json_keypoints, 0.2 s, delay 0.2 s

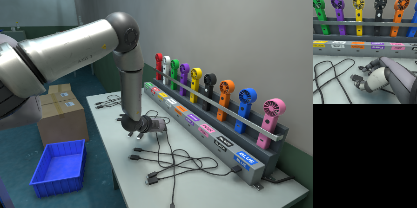R 516 36 828, 29 67 -68, 92 -39 0, 18, tips 13 19 104, 13 61 105, 5 37 62, -8 33 55. Base. Camera 170 -573 1269, 45 78 -43, 87 -49 1
{"arm": {"points": [481.2, -44.0, 910.5, 498.7, 43.8, 828.4, 533.2, 29.0, 828.5], "thumb": [12.6, 18.5, 104.4], "index": [12.7, 60.7, 105.0], "middle": [5.1, 36.5, 62.3], "ring": [-8.1, 33.3, 55.1]}, "base": [0.0, 0.0, 0.000]}

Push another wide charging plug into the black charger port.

{"arm": {"points": [484.9, -38.0, 893.3, 504.2, 49.0, 811.3, 533.8, 36.5, 811.3], "thumb": [12.7, 21.8, 104.4], "index": [12.7, 58.5, 105.0], "middle": [5.0, 36.5, 62.4], "ring": [-8.2, 33.7, 54.4]}}
